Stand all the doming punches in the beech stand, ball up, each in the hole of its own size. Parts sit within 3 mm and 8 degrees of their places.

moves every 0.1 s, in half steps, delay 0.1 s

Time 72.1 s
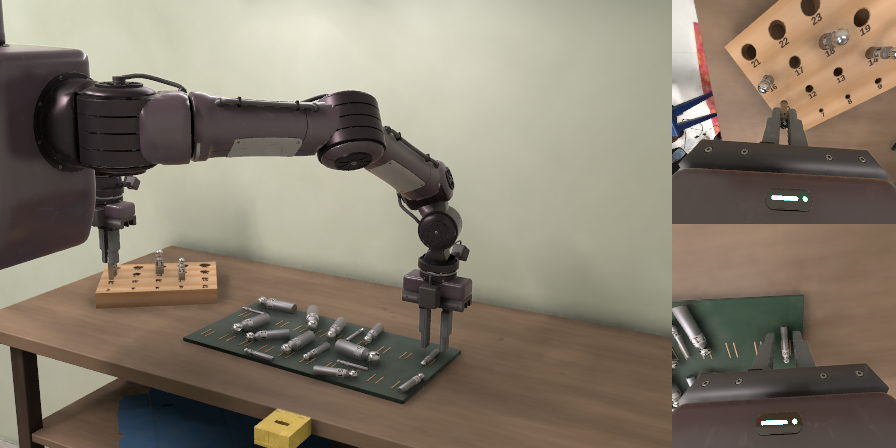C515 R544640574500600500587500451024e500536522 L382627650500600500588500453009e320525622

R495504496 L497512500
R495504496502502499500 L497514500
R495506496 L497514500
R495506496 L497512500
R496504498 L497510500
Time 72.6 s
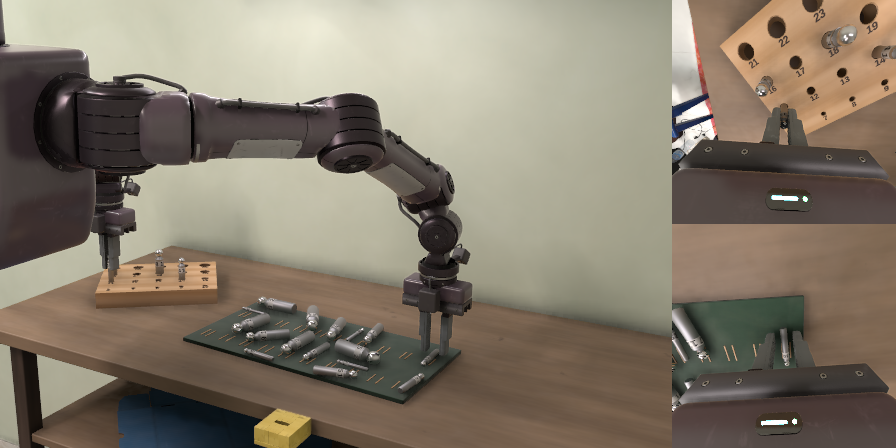C515 R544641574500600500587500450024e500537521 L383630650500600500588500453009e320527622

R495504496 L497512500
R495506496 L497512500
R493506498 L497512500
R493506498 L497512500
L497510500
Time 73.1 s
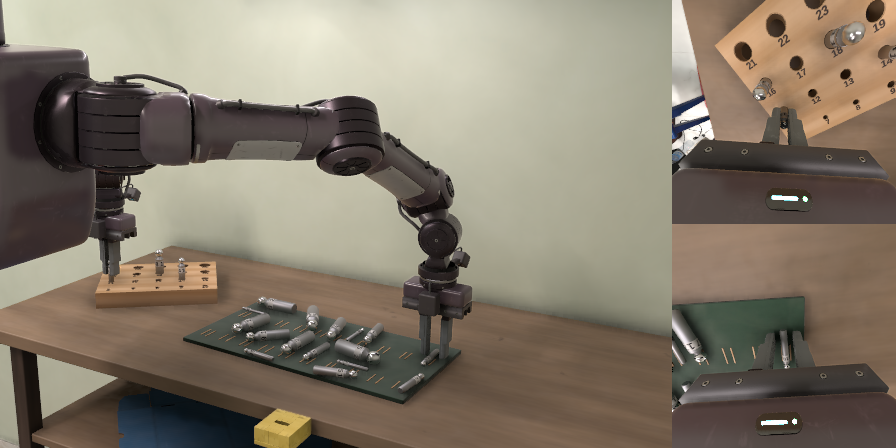C515 R544643574500600500587500450024e500538522 L382633650500600500588500453009e321528622

hold
hold
R496498498500500500476 L497500500502500499510
L497500500502500499508
R495500496
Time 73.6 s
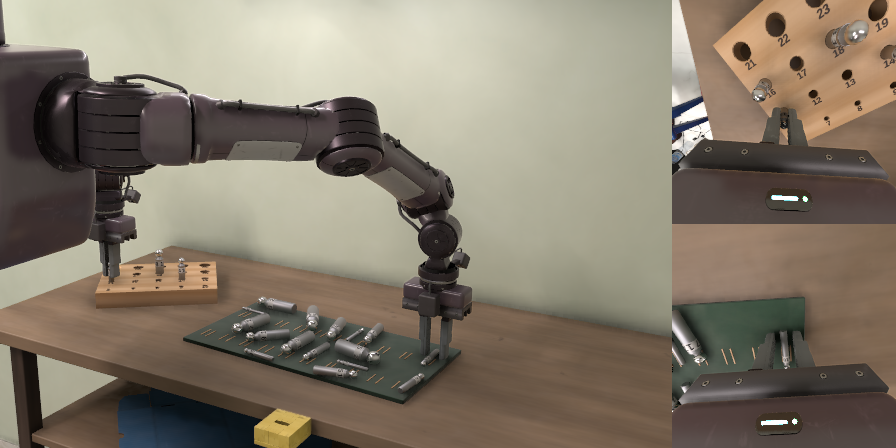C515 R544643574500600500587500450024e500538522 L382634650500600500588500453009e321529622

hold
hold
L496502498
hold
hold
hold
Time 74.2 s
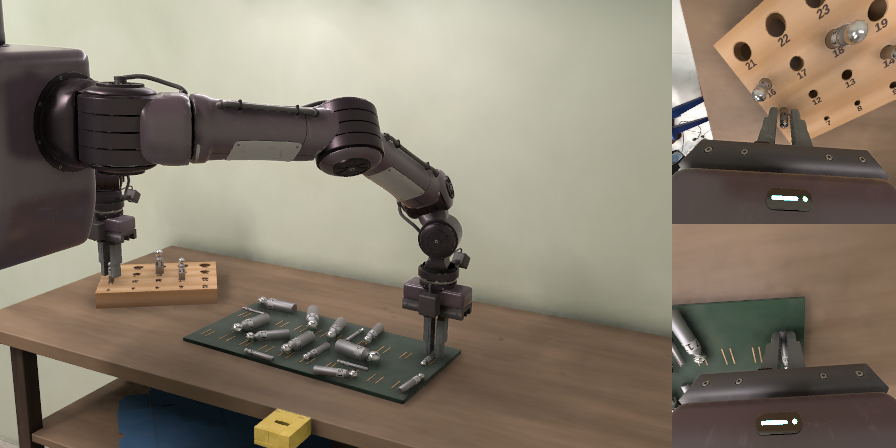C515 R544643574500600500587500450008e500538522 L382634650500600501588500453017e321529622

R495498496 L497500500
R495488496 L497492500
R493474498 L497482500
R486454498498506504500 L497464500
R476440501496514508500 L496450498499500498500
R450448514493522513500 L502450493498500497500
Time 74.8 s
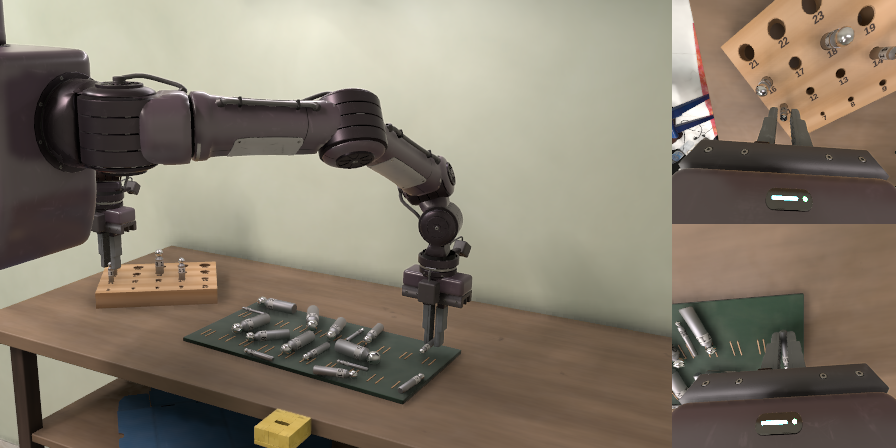C515 R543636575498600500585501447008e501535521 L383628650500600501588500453017e320527622

R424464523492528516500 L510456490497498492505
R408476531492530519500 L523464484494496489500
R400484535493530521500 L531474478493496485500
R397486537493532521500e488504527 L538478473492496481500e502492499
R399486536492532519500e487496525 L536478472491496479500e500496500
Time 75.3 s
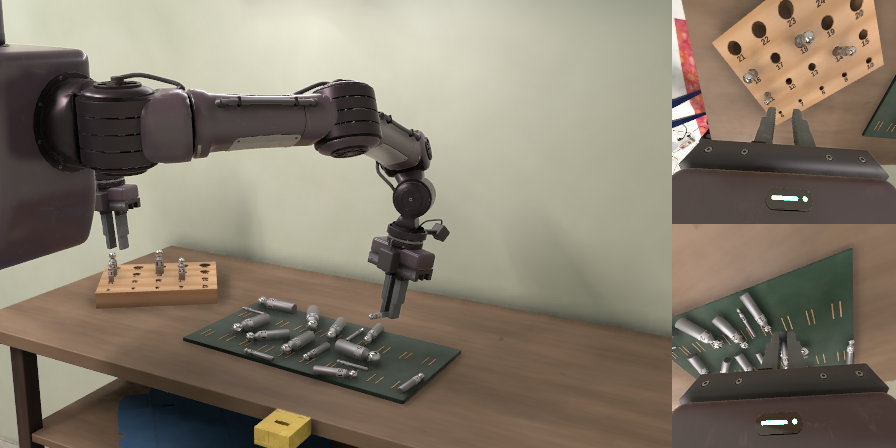C515 R522627583481598496567510426008e499532525 L389617646511599496589489455022e316523621

R399484536492530519500e487496525 L536478472491496479500
R397486534492532519500e491502517 L535480473490496480500
R397486537493532521500e493506513 L538478473490496480500
R400486537493530521500e493510513 L538478473492494481500
R400486537492530519500 L539478472492496481500
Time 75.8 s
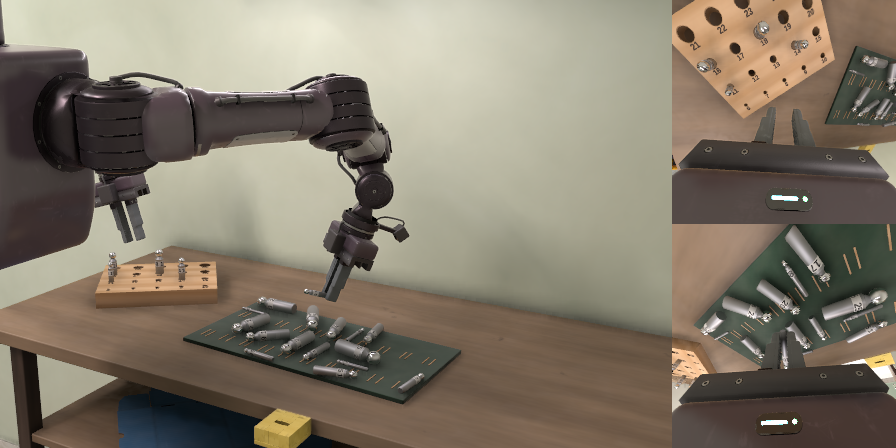C515 R495623594462593498539514409008e497531529 L400610638530595488586468461022e311524620

R398484539492532519500 L536478472491496479500
R400484540495532519500 L536476475491496479500
R401484539495532519500 L536476475491496479500
R403484538492532519500 L538478473492494481500
R401484539492532519500 L538478473492494481500
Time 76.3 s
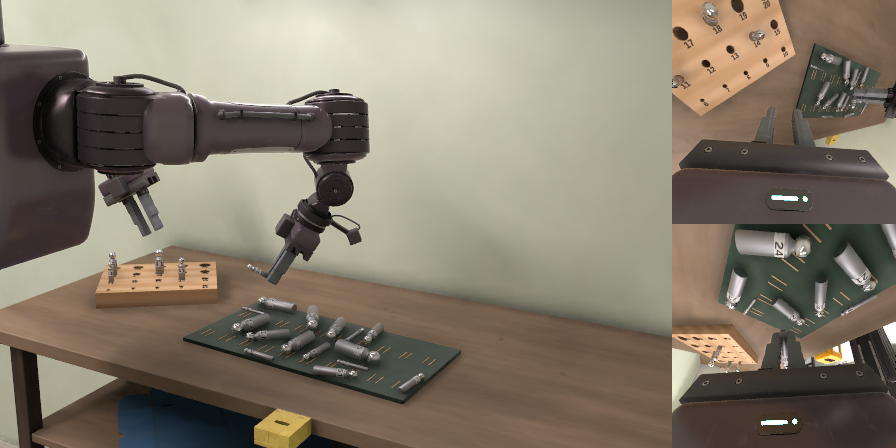C515 R468619605446584505508511401008e496537530 L411604631547586483580450468022e307527619

R401486542495530519500 L536478475491496479500
R402486541495530519500 L536480475491496479500
R406484538492530519500 L534492479491496482500
R411484536494528518500 L531502481491496482500
R435490528495522514500 L521510488495498487500
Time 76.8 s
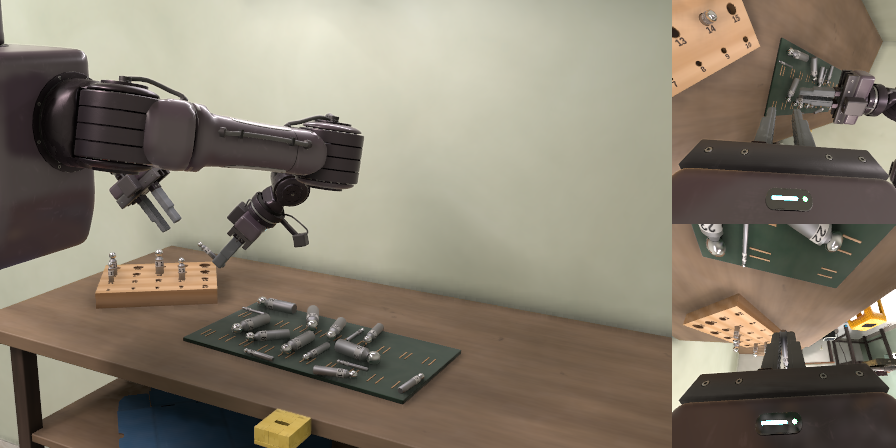C515 R442614616435574517478503402008e494546532 L422599625563575479571434476022e305532618

R460494516498514507500 L511510494498498491500
R481498508500506503500 L505506496
R493500501
L497502500499500498500
R499500498500500500500
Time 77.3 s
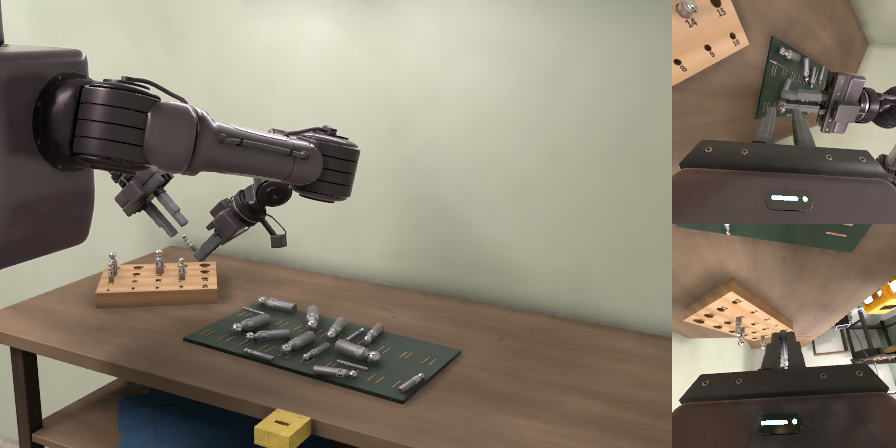C515 R434613620433571521469500405008e493551533 L425601623567571478567429478022e305535618

hold
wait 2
R499502498
R500504500
hold
hold
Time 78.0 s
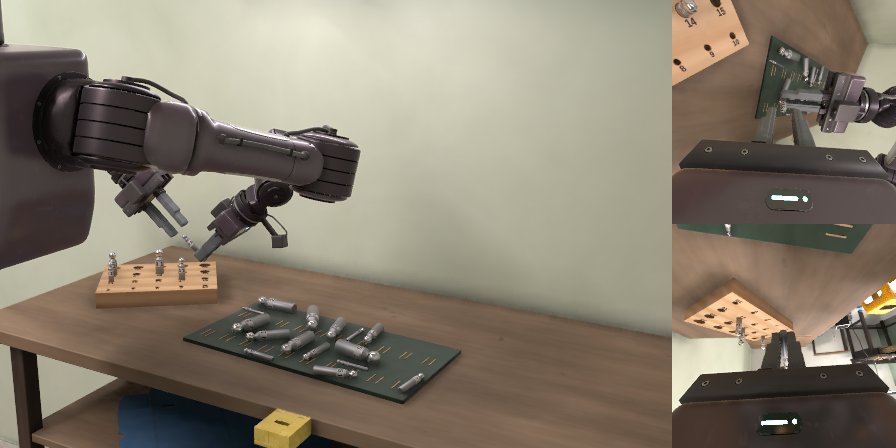C515 R435613620433571521469500405008e493551533 L425601623567570478567429479022e304535618

hold
L502508496
L511516494
L521528491e541506514
L528536491
L524532492
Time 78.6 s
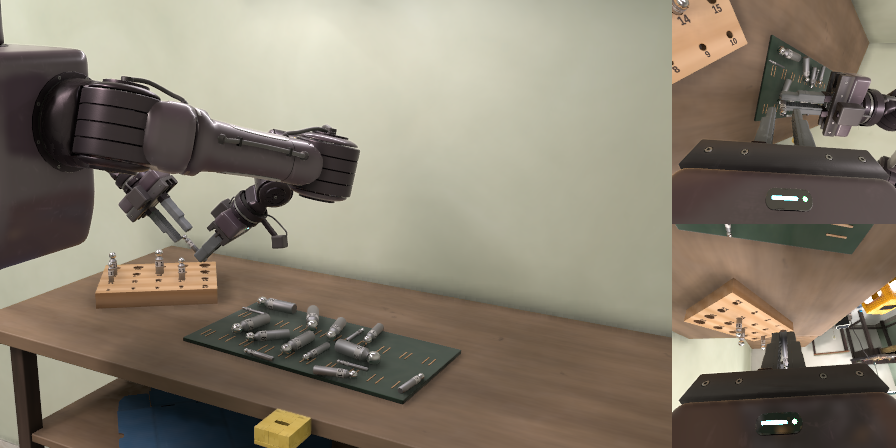C515 R435613620433571521469500405008e493551533 L428604622567570478567429479022e308536619

L515520493
L504510495
hold
hold
L497500500500500500478
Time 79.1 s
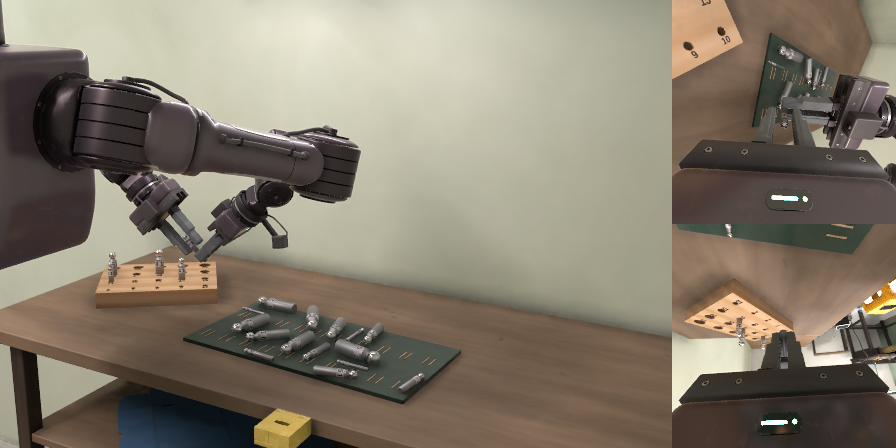C515 R435613620433571521469500405008e493551533 L432609621567571478567429479022e312538620

hold
hold
hold
hold
hold
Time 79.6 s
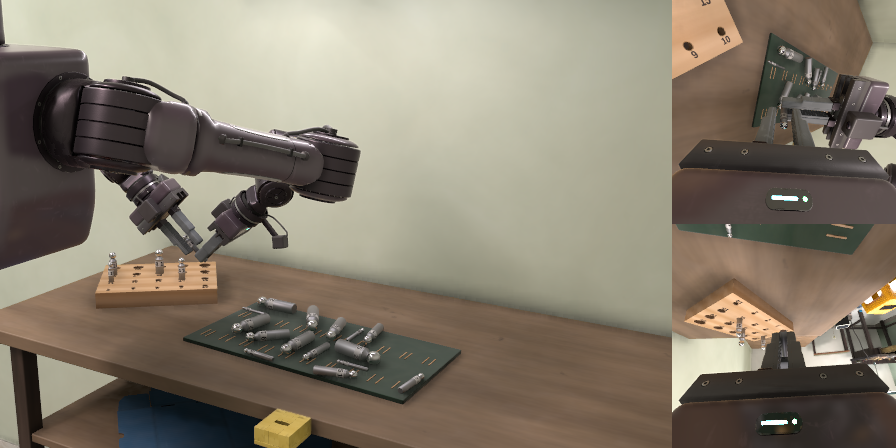C515 R435614620433571521469500405008e493551533 L432609621567571478567429479014e312538620

hold
hold
R497500500500500500510
R496500498500500500509
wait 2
R499500498
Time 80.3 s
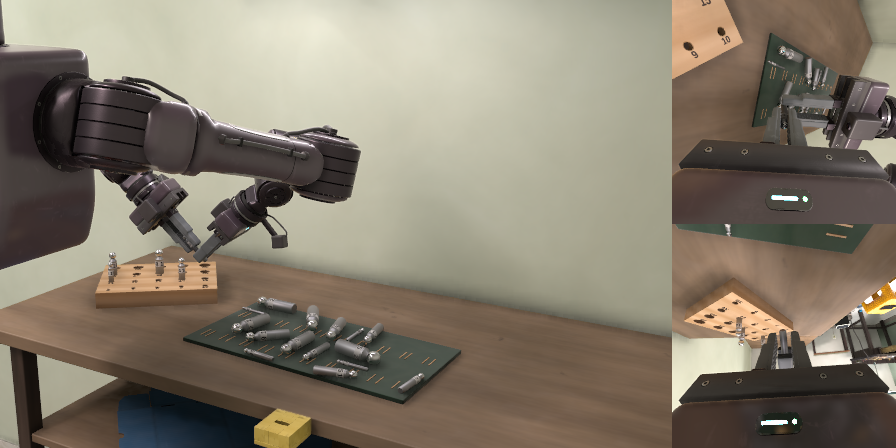C515 R435613620433571522469500405018e493551533 L432609621567571478567429479008e312538620

R506494498 L493496501
R513488495502498499500 L487492503
R529486488502492496500 L482486506
R541490481503486490500 L479484509502500503500
R551502478505480486500 L483492514503500508500
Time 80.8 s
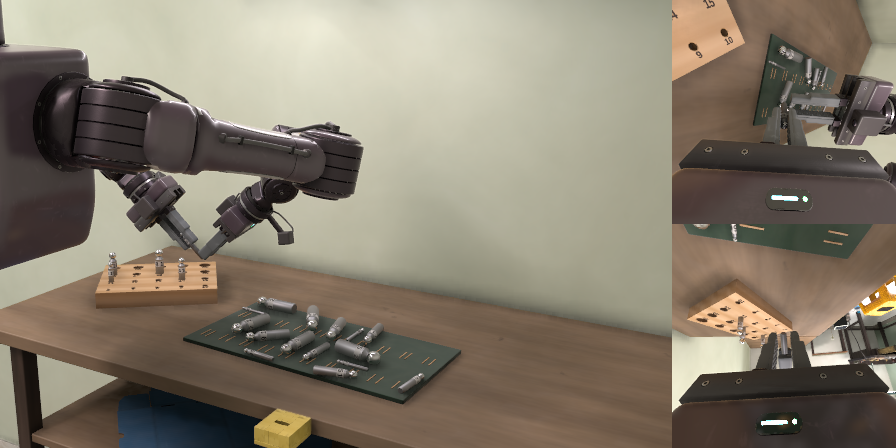C515 R439611619433572520472501404017e494549532 L430607622567571478567429479008e310537620

R554514475506472482500 L492504516504502512500
R557520476505470481500 L500512520505502516500
R557520476507470479500 L503518523508502519500
R556520474508468481500 L503518523508502519500
R557520473508468481500 L500518520508502519500
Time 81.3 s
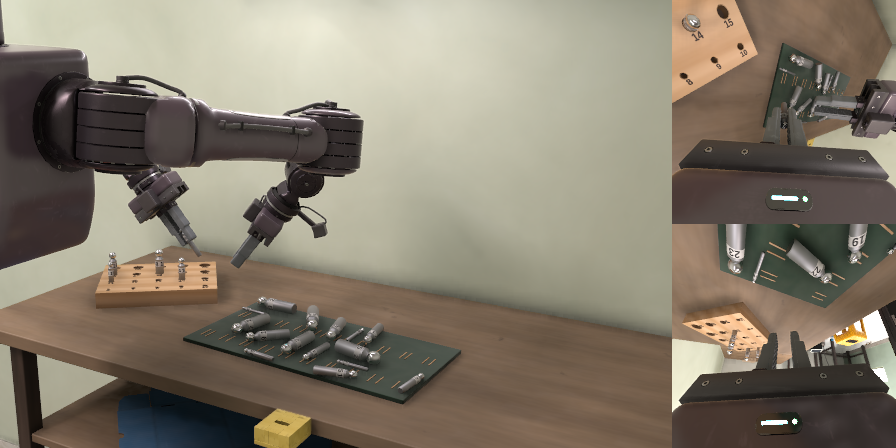C515 R455614612442581509497509400017e494541533 L429608627558579480575439475008e316533622

R556518474507470479500 L500518520509502518500
R556520474507470479500e499468506 L502518522509502518500
R554520475505470481500e496464508 L502518522506502518500
R558518477507470479500e498470504 L504516522506502518500
R557518476508470481500 L503518520508502519500
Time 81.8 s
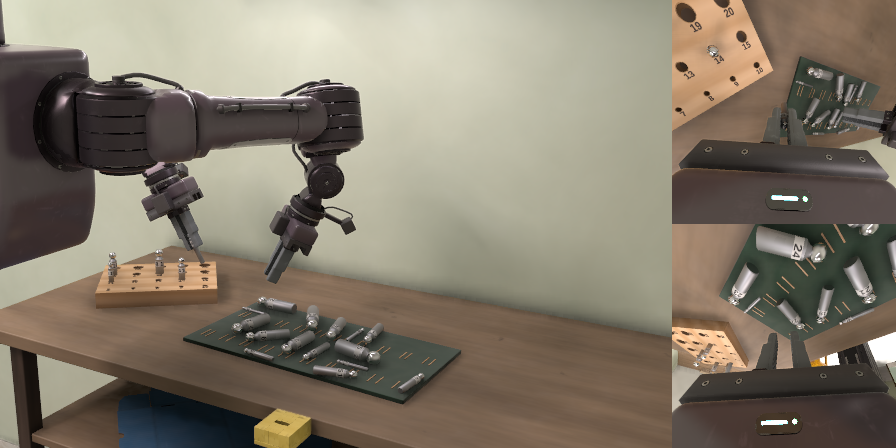C515 R471619606456590500529514405017e494533535 L431613633542590485584456469008e330530623

R557520476508470481500 L503516520508502519500
R560520476507470479500 L502518522508502519500
R558518477507470479500 L502516522509502518500
R558518477507470479500 L499518521508502517500
R557518476505470481500 L498518520506502518500
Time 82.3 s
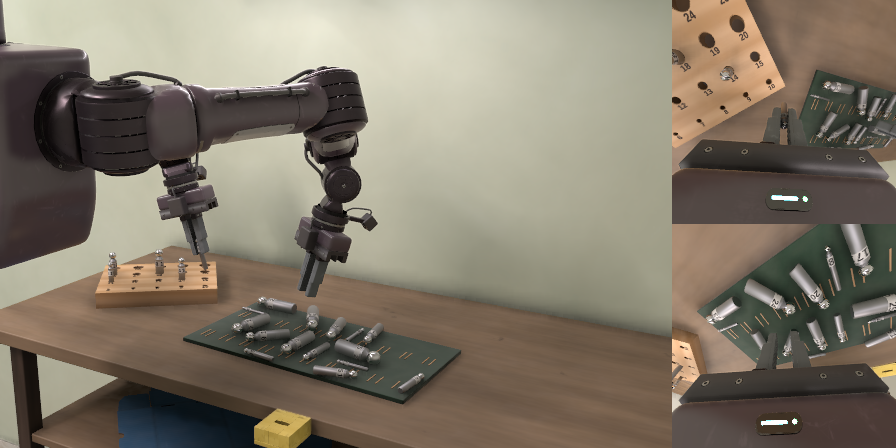C515 R489625600474597496557512419017e494528534 L432618639524597491590474465008e346527621

R556518477506468482500 L498520517508502519500
R554522481508470481500 L497522515508502519500
R549530482508472481500 L495524514506502518500
R537534486506472482500 L494522512508502517500
R523530490505480486500 L493516508507502512500
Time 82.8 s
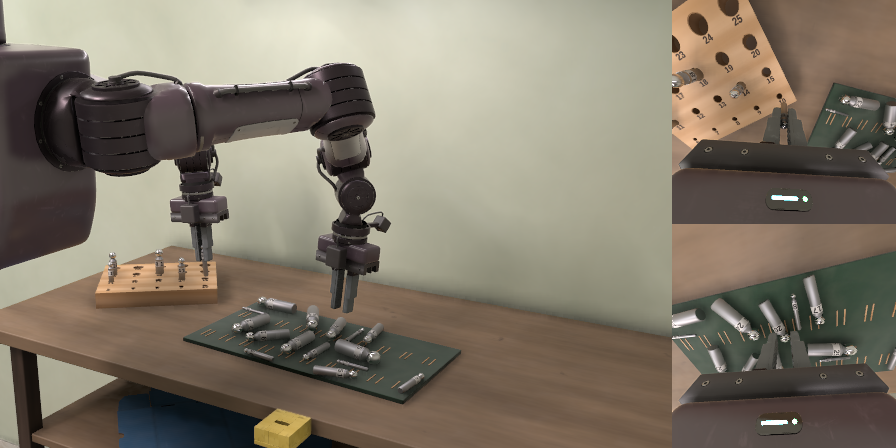C515 R505631594493600498580505440017e496527530 L433623645506600497592493462008e362528616

R511520494503488490500e507520492 L494510505503500508500
R502510496
hold
hold
hold
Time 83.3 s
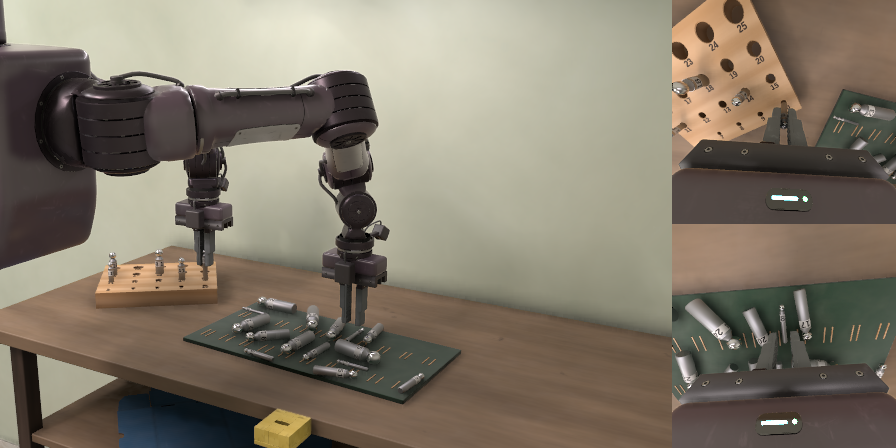C515 R509636593500600500586500449017e497529529 L433626646500600500592500461008e369530613

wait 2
R496504498 L495506496
R496508498 L494510495
R496510498500498500500 L494512495
R497508500 L493512498
R497508500 L493512498
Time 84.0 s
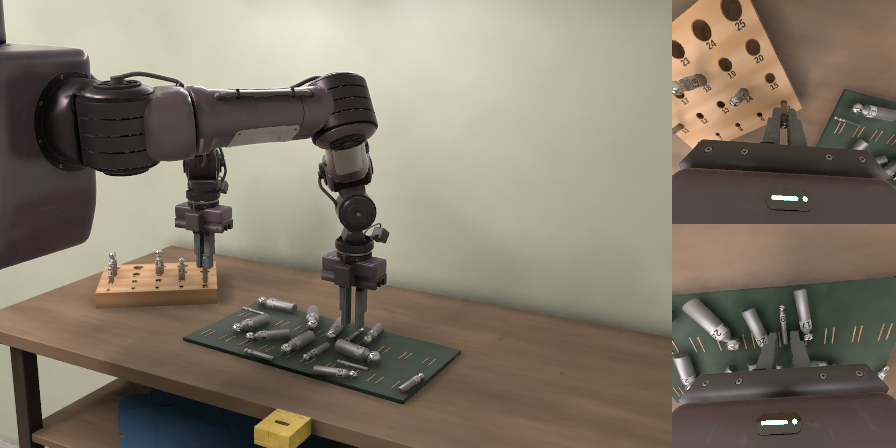C515 R509637593500600500586500449017e497530529 L433627646500600500592500461008e369531613

R496510498 L494512499
R496510498 L494512499
R496510498 L493512498
R496510498 L493512498502500499500
R499510498 L493512498
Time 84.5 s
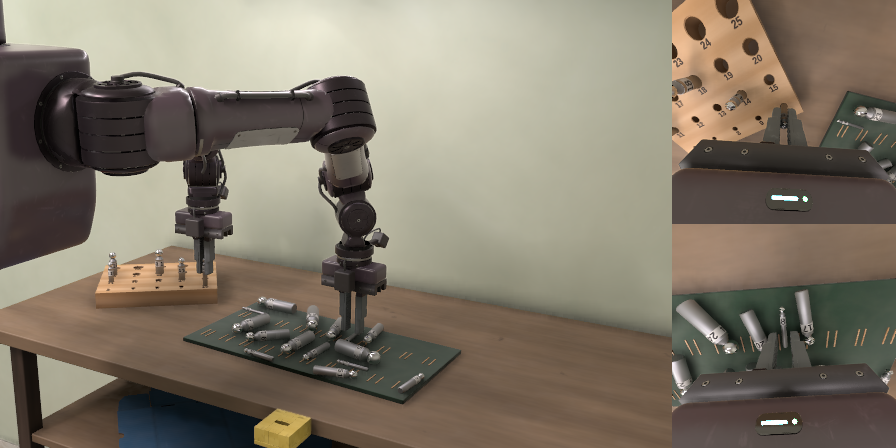C515 R509640593500600500586500449017e497532530 L433630646500600500592500461008e369533613

R499508498 L496512498
R496508498 L496512498
R496510498 L496512498
R497508500 L493510498
hold
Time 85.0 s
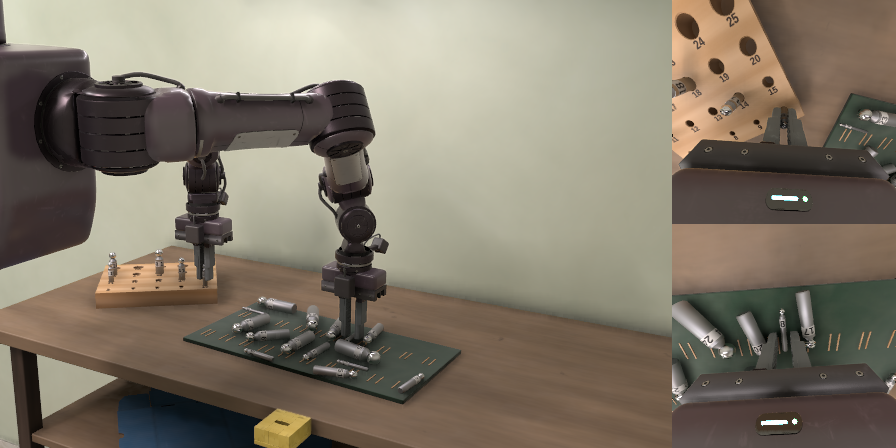C515 R509642592500600500586500449017e496533530 L433634646500600500592500461008e370535612

hold
hold
R496500498502500499483 L496500498500500500510
L496500498500500500508
hold
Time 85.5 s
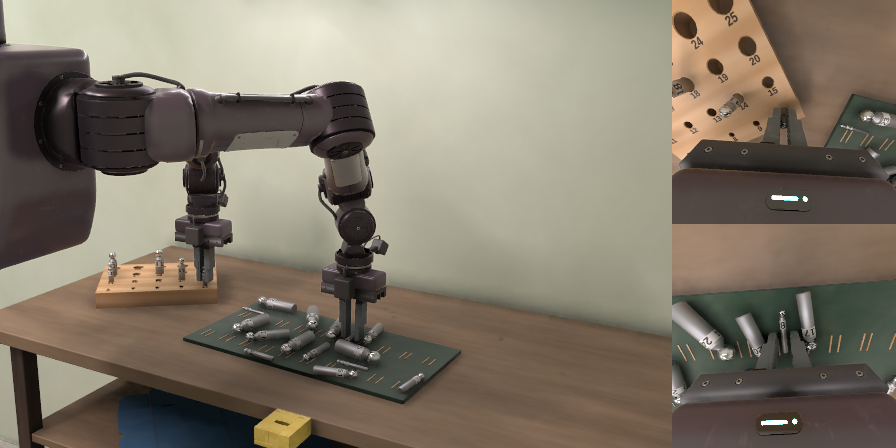C515 R509643593500600500586500450017e497533530 L433634646500600500592500461008e370535612

hold
hold
hold
hold
hold
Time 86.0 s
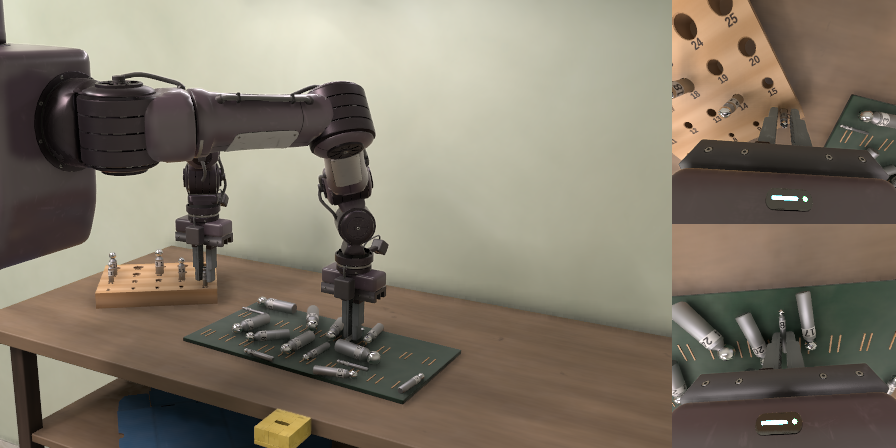C515 R509643593500600500586500449006e497533530 L433634646500600500592500461016e370535612

hold
hold
L492500496
hold
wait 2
R496488498 L495492496
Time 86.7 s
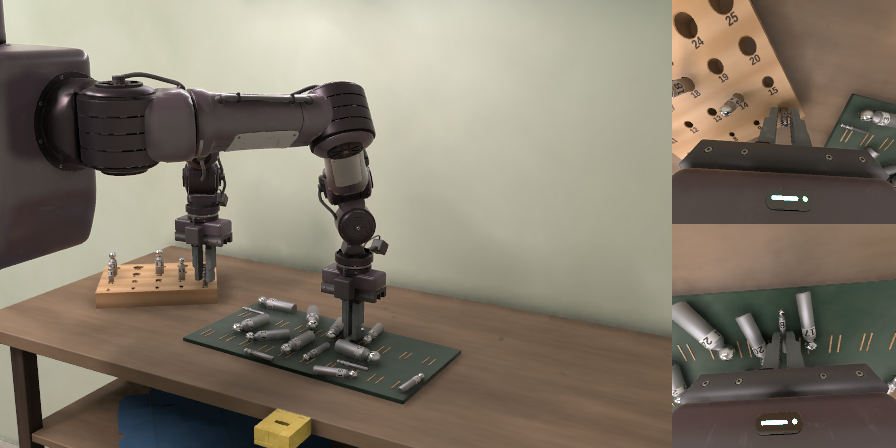C515 R509643593500600500586500449006e497533530 L432634646500600500592500461016e369535613

R496474498501498502500 L495482496
R494454502504492502500 L493464498
R488442504508486501500 L494452495
R473448508514478502500 L491452492496502495500
R457462516518470504500 L490460487494504489500
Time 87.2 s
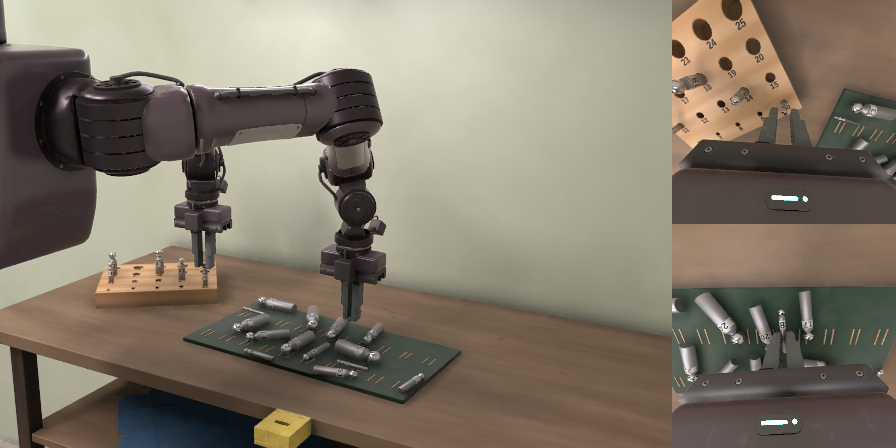C515 R507632593499600505590503457006e499528526 L433625645501600500592499461016e367530614

R442474523521468504500 L488468484492506486500
R433482527521468504500 L486474483491506485504
R431484526519468505500e506496482 L487476480489506483500e467488510
R431484526519468505500 L487476480488506481500e465488510
R430484524521468504500 L487476480488506481500
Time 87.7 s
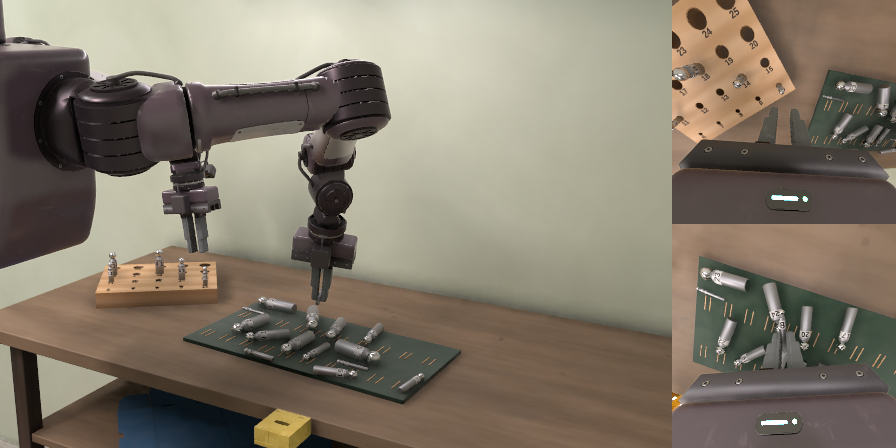C515 R491626600491597522598512487006e501525518 L430617641515599491589483457021e353525619

R430484524521468504500 L487476480491508482500
R428482525521468504500 L488476479491508482500
R430484524521466504500 L487476480488506481500
R430484524521468504500 L488476481488506481500
R430482524519468505500 L487476480489506483500
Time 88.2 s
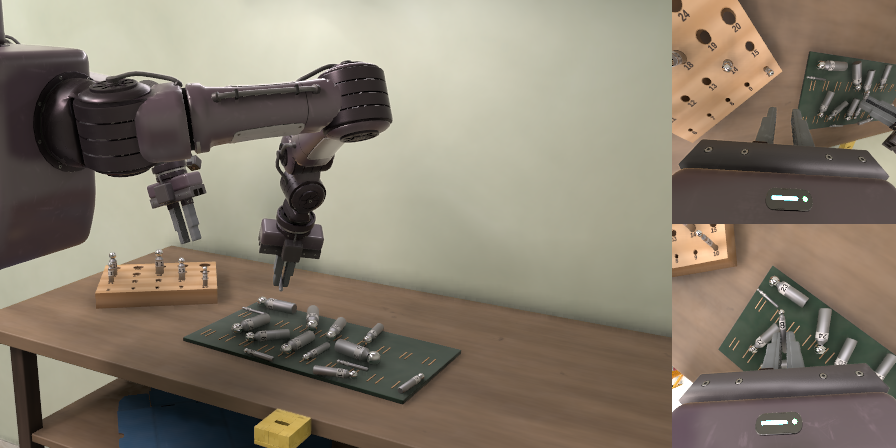C515 R473621607478591536597515522006e502526517 L427610636531593480581463454020e338524622

R430482524519468505500e500500503 L487474480489506483500
R429482523521468504500 L485474481489508483500
R429482523521468504500 L487474480488508481500
R429482523521468504500 L487476480488506481500
R429484523521466504500 L491480482490506480500
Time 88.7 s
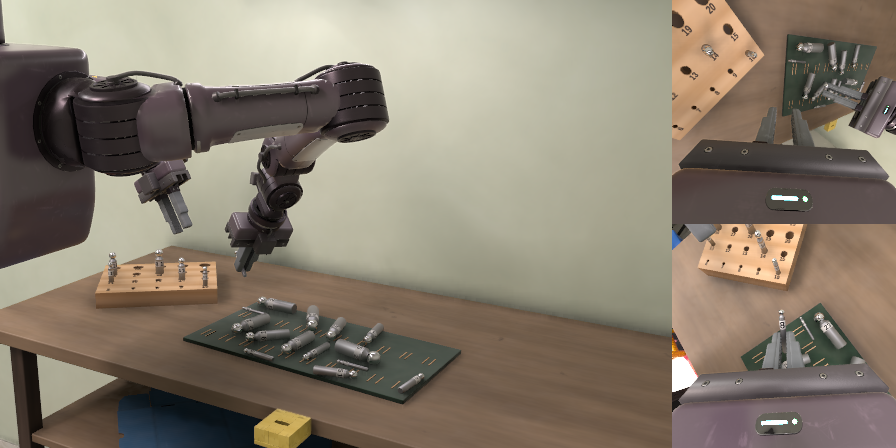C515 R454616614462582544584511552006e501526519 L425602630544584468570446454020e325525622

R430484521521466504500 L495488481489506483500
R432482520518470504500 L502498483489506483500
R436484519518472504500 L509508483491506485500
R450488514515478503500 L509512488493506488500
R468492507510486503500 L507508492495504491500
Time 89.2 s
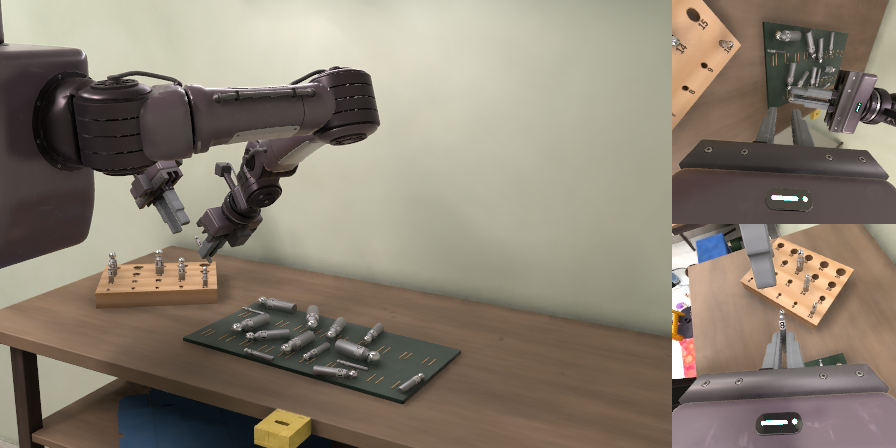C515 R436611620446572544565502576006e499528526 L426601626554573458558432456020e318530622

hold
R494500499
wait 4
L497502500
hold
L497502500
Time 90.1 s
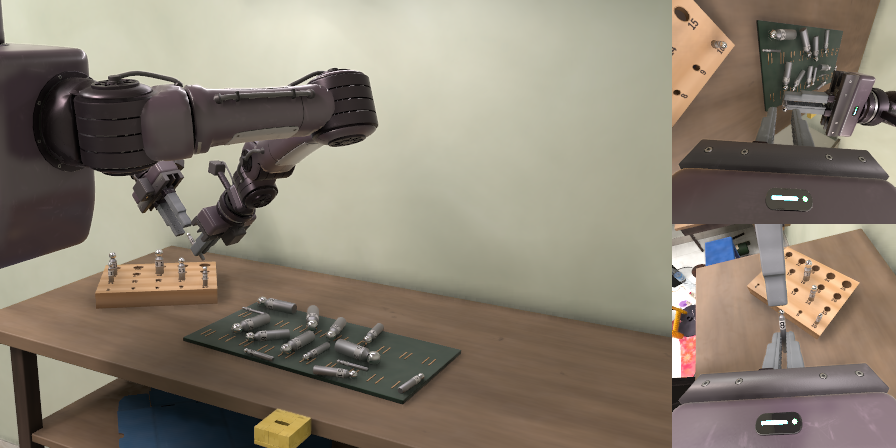C515 R433611620444570544562500579006e498529527 L427602625555571457556430456020e319532622

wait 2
L502506496
L508514491
L515522486
L519526482
L516524485
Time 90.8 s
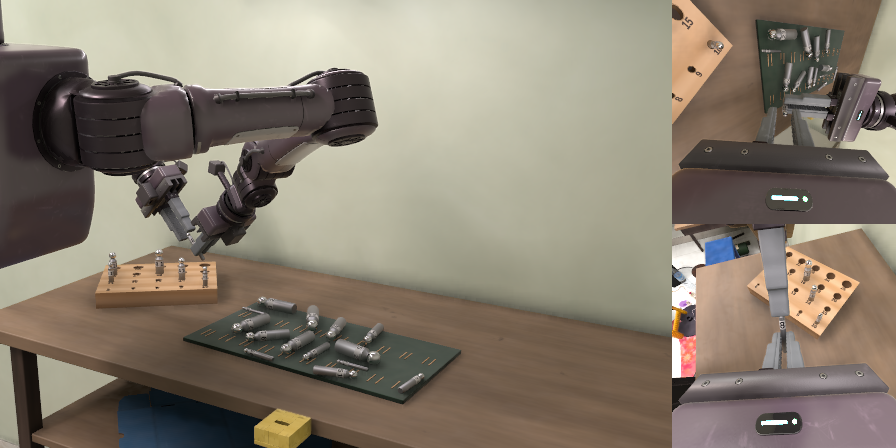C515 R433611620444570544562500578006e498529527 L429604624555571456556430456020e321533622

L510516490500500500500
L504508495
hold
hold
L496500501500500500480
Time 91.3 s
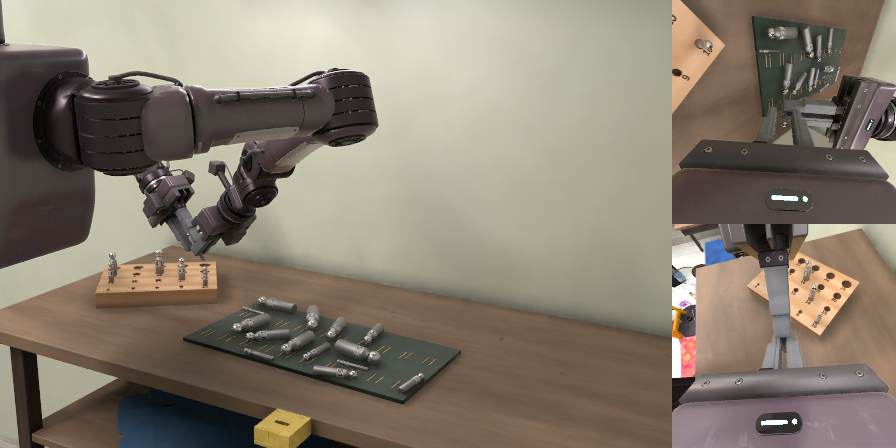C515 R434611620444570544562500578006e498529527 L432608622555571456556430456020e324535623

hold
hold
hold
hold
L496502498
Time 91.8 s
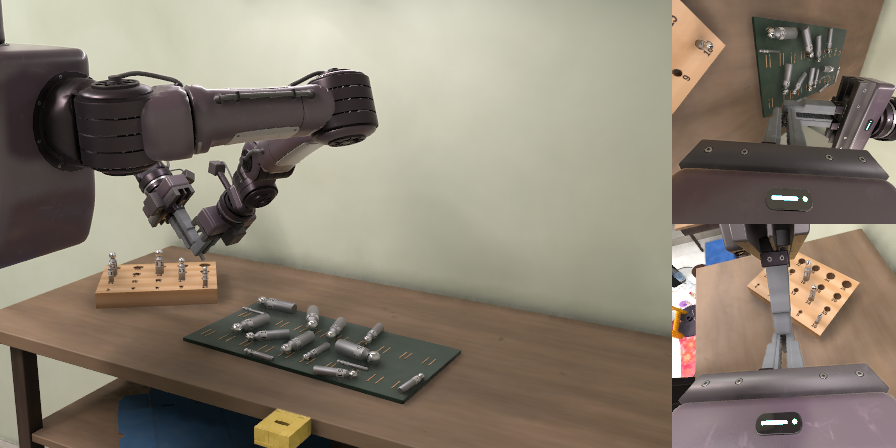C515 R433611620444570544562500578006e498529527 L432608622555571456556430456007e324535623

R497500500500498500510
hold
hold
R497500500
hold
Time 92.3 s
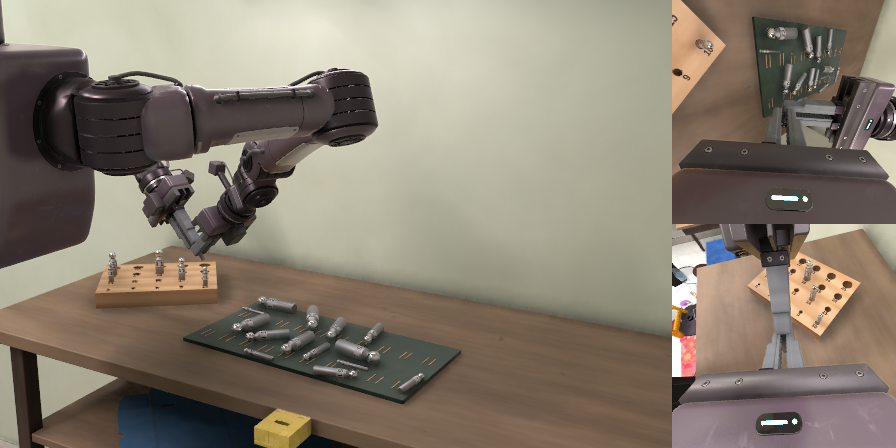C515 R433611620444570543561500579008e498529527 L432608622555571456556430456007e323535623

hold
L496498501
R504496495 L491494505
R510490490499500498500 L485488509501500502500
R520492490494500492500e506478485 L475488517505500506500
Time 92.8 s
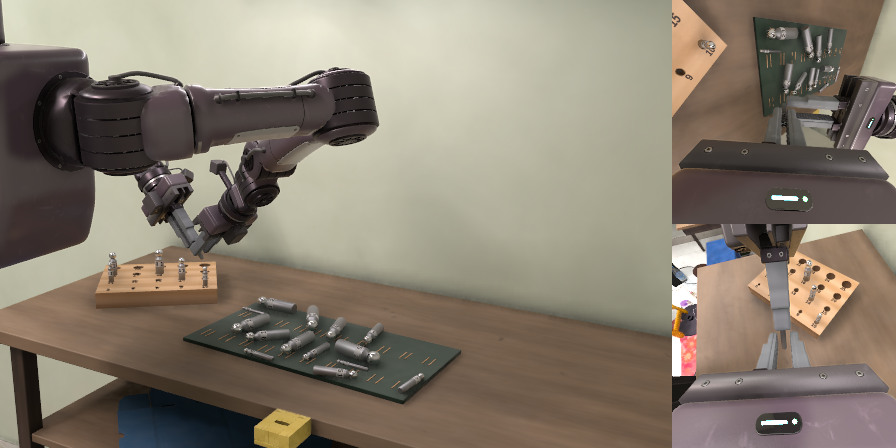C515 R435610620444570543561500579016e498529527 L431607623555571456556430456007e323535623

R531502491492500486500e499474496 L467496523509498511500
R536522497486498478500 L464512528513498520500
R538538506480498475500 L464526528518496526500
R539546510478498472500 L465534530522496528500
R541548506479498470500 L464536528522496528500
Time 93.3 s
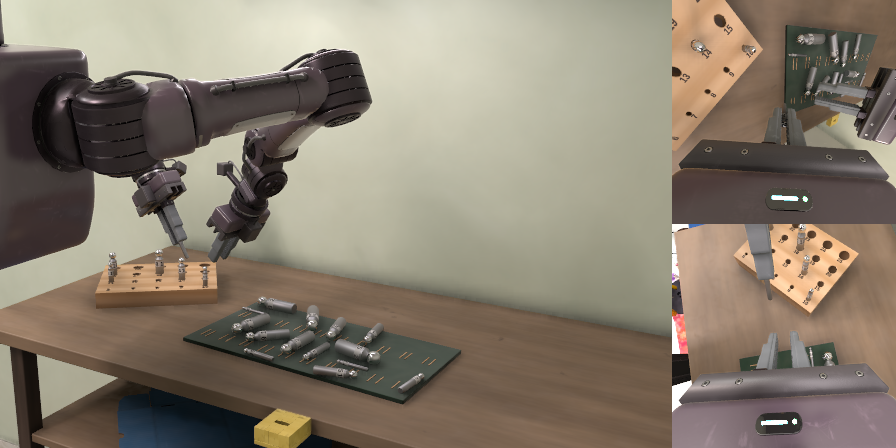C515 R444615619457584533561500580016e495523531 L423610629542584467568446450007e324529623

R541544506479498470500 L462532530521496530500
R541546506479498470500 L461532528521496530500
R538546506479498470500e458514553 L464532528522496528500e556480497
R536546505478500469500e455522550 L465536527521496527500
R536544505479500470500e454530548 L470536523521498527500
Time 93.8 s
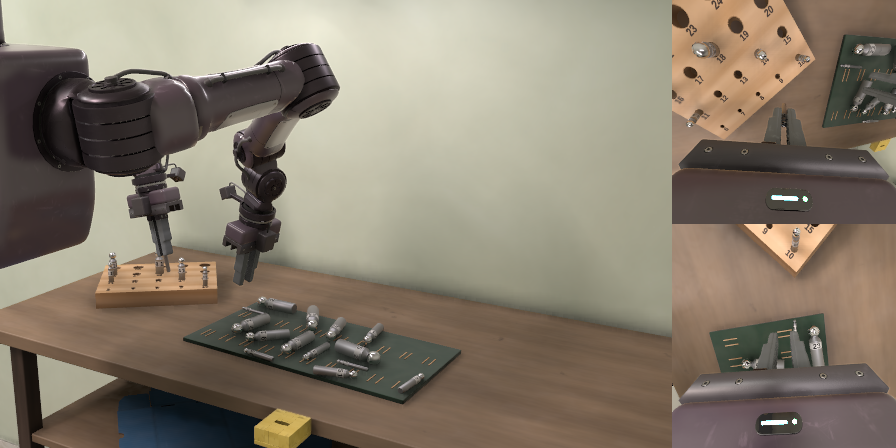C515 R456627621481597514559500581016e484522547 L414619638518597487581478445007e332524623

R532542503482498474500e450538544 L471536518518498526500
R523532500487498480500e467532529 L480526513515498519500
R510522497490498487500e481528518 L485516507510498513500
R504506499495500494500e493514508 L492504503
R498504497e503508500
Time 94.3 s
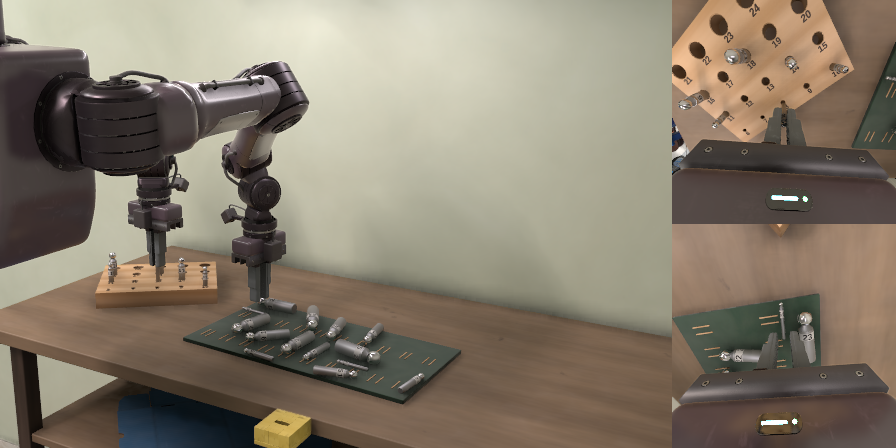C515 R463636622500600500558500582016e472529557 L409625642500600500584500445007e342524622

Re508502497
hold
hold
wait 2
R497502500 L496504498
R499506498 L496510498
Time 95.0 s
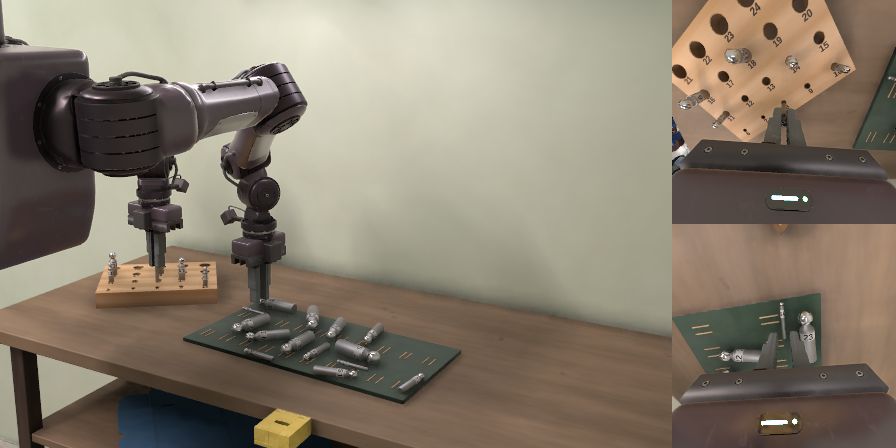C515 R463636622500600500558500581016e471530558 L409626642500600500584500445007e342524622

R499510498502500499500 L496512498
R499510498 L497512500
R498510497 L497512500
R498510497 L496512498
R497510500 L496512498
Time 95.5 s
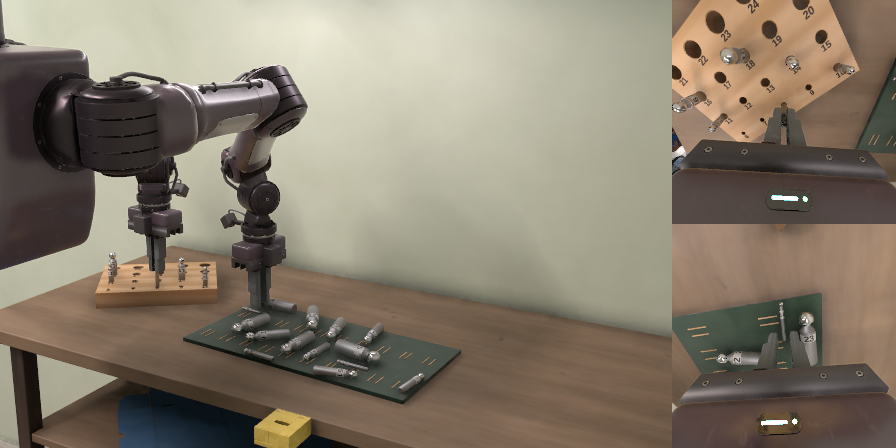C515 R463638622500600500558500581016e471531558 L409628642500600500584500445007e343525622

R497510500 L497512500
R497512500 L497512500
R497510500 L496512498
R497510500 L496512498
R497510500 L497512500
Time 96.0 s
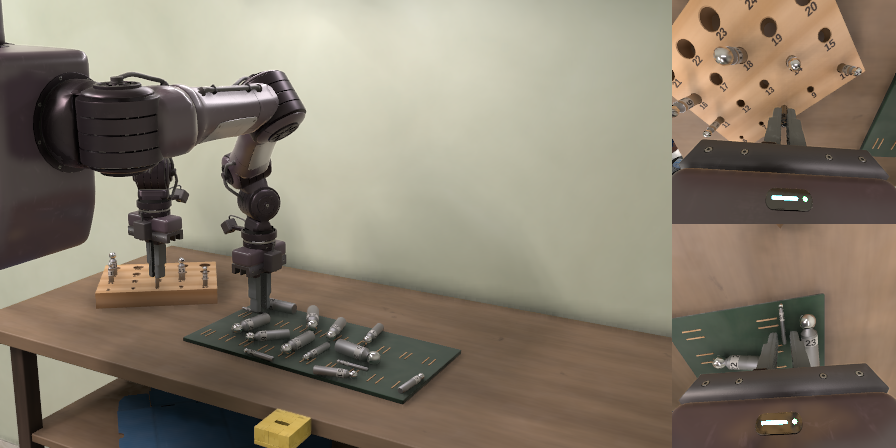C515 R464641622500600500558500581016e471533558 L408631642500600500584500445007e344527622

R496510498e508520494 L497512500
R497510500 L497512500
R499508498
L496504498
hold
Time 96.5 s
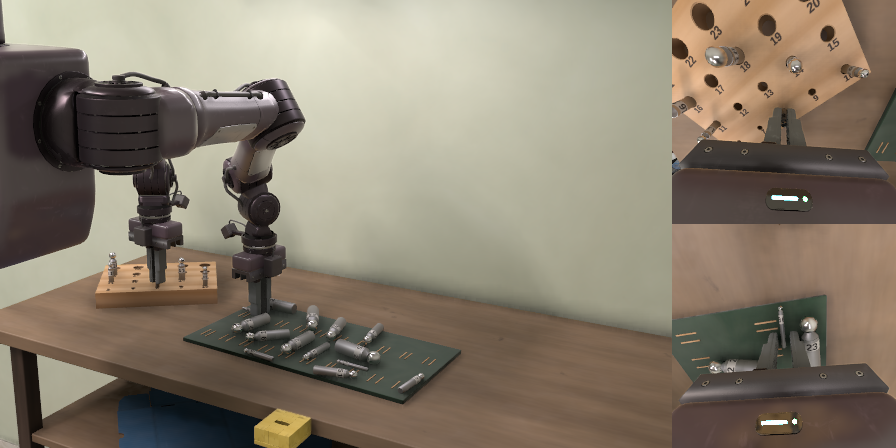C515 R464643622500600500558500581016e471536558 L409634642500600500584500445007e344529622

R496500498500500500484 L497500500500500500510
L497500500500500500508
hold
hold
hold
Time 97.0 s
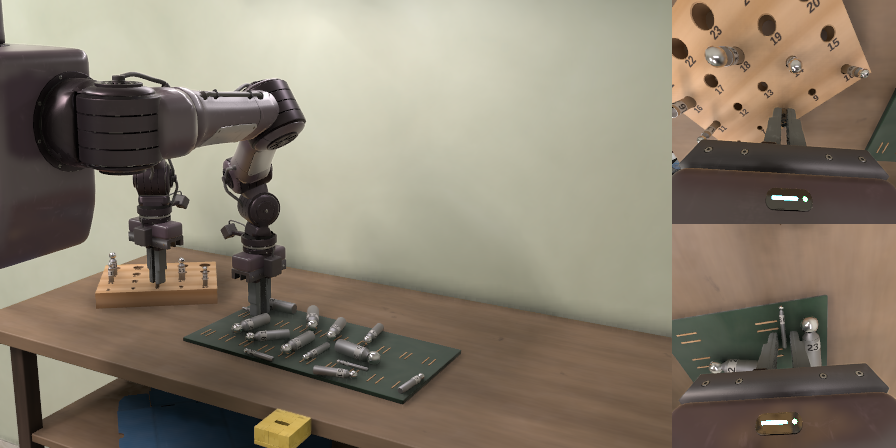C515 R463643622500600500558500581016e471536558 L409634642500600500584500445007e344529622

hold
hold
hold
R497490500 L496486498
R497476500501500502500 L498470497
R496460501505502506500 L501450494496500495500
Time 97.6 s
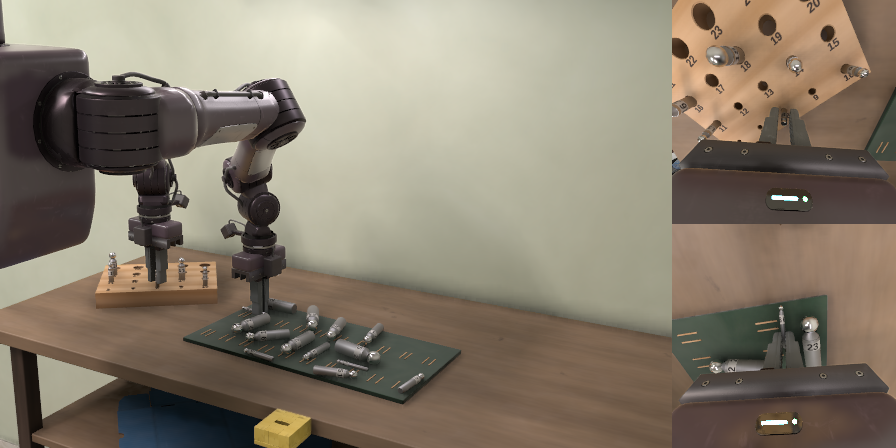C515 R463642622500600500558500581005e471535558 L408633642500600500584500445015e344528622

R493448501509502511500 L507436489491500489504
R482448499515500519500 L516440482487502480500
R469454499518500526500 L522450476483504475500
R458460498519502528500 L525454473479504473500
R448466495521502530500 L528454473478504469500
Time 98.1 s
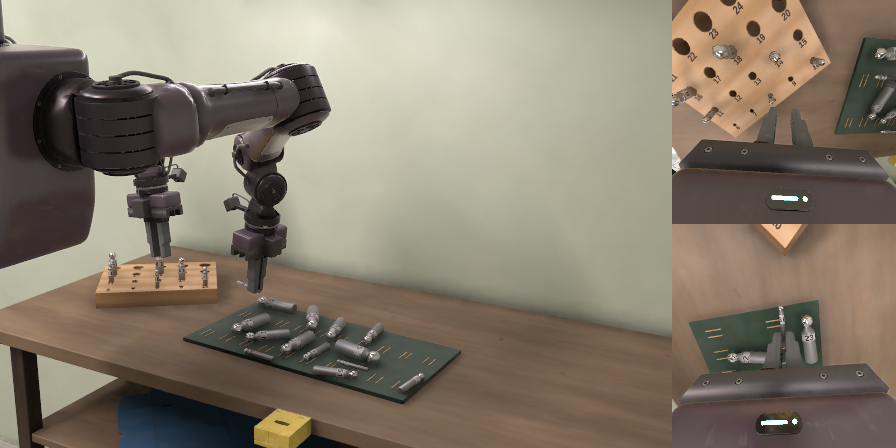C515 R460630622486598511559499581005e482529549 L412618638513599491582484445019e335523622

R442468494521502530500 L525456473478504469500
R444466496522502528500 L523456472478504469500e479506499
R444466496522502528500 L526456472478504469500
R445468495521502530500 L526458472478502472500
R448468495521502530500 L525474473478502472500
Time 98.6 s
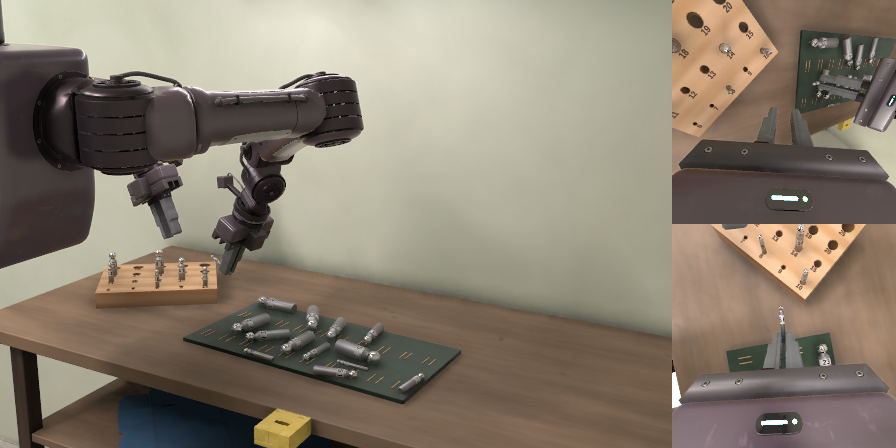C515 R445620621461587531561499579004e494532534 L421605631540587471570450449019e323525622

R451470495520500525500 L524490476481504472500
R462478494515500519500 L519502482487504480500
R475484497510500513500 L510508490492500486500
L502508493495500494500
R494498499501500502500
